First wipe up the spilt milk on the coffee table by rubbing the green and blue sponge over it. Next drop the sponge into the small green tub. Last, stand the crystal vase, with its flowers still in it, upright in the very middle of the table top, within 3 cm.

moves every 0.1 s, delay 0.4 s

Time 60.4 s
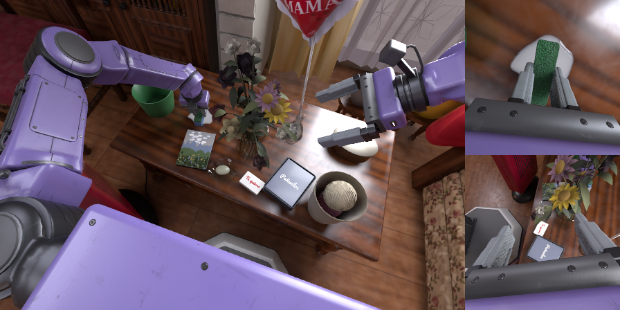C562 R546593319427567514511491599094e629552239 L472677390504598521599499486028e432568329

L497504499
L501505498
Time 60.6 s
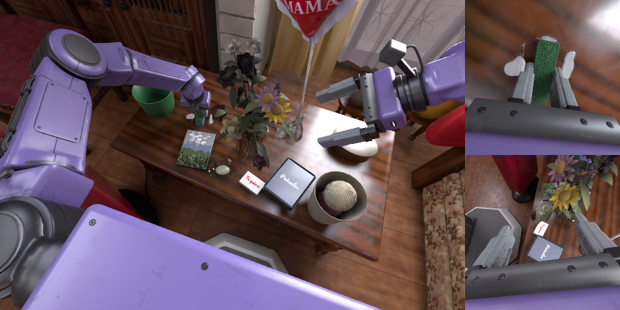C562 R546593319427567514511491599094e629552240 L472678391503597522599500487028e433569330

L505505497
L509505497
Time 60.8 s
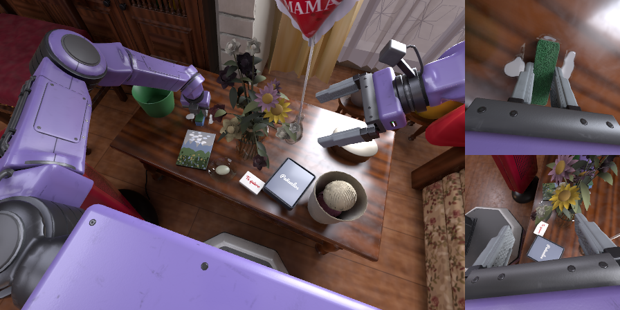C562 R546593319427567514511491599094e629552239 L472678391504597522599499487028e433569329

L512505497
L513505500
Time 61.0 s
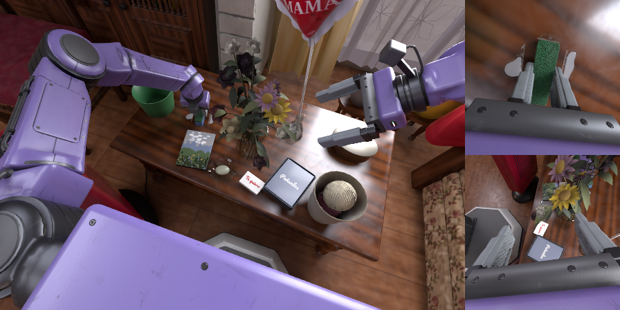C562 R546593319427567514511491599094e629552239 L472678391503597523599499488028e432568329

L511505503
L504505506
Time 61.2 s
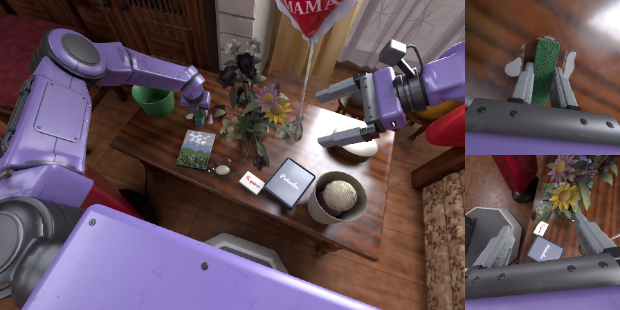C562 R546593319427567514511491599094e629552240 L472678391502597523599500487028e433568330

L495505507
L486505507
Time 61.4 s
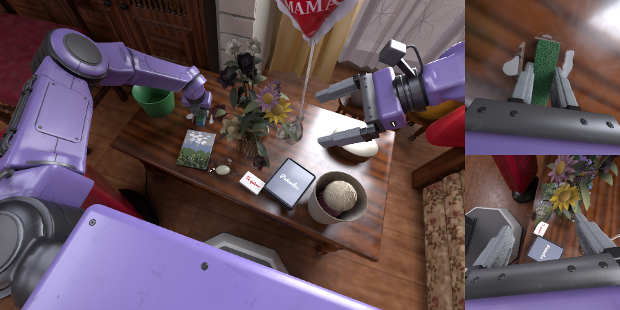C562 R546593319427567514511491599094e629552240 L474678391503597523599500487029e434568330

L478505506
L473505503
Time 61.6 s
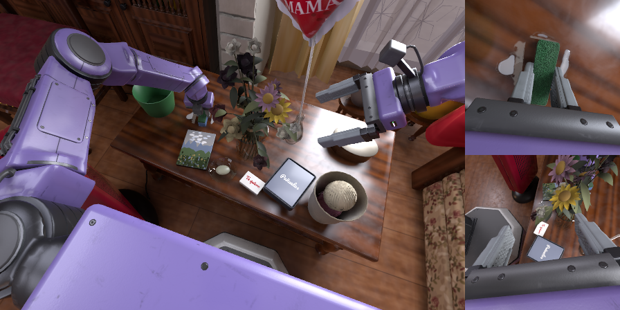C562 R546593319427567514511491599094e629552240 L475678391502597523599500488029e435569330

L471506500
L478506496
